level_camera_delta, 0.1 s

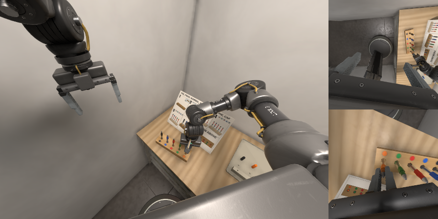R 148 665 305, 0 100 -1, -98 0 19, 11. L -208 245 259, 4 100 -8, 88 0 48, 110. Base. Camera 787, 0 72 69, 100 0 0

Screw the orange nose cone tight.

R500500500500558500497 L500500500 B500500500
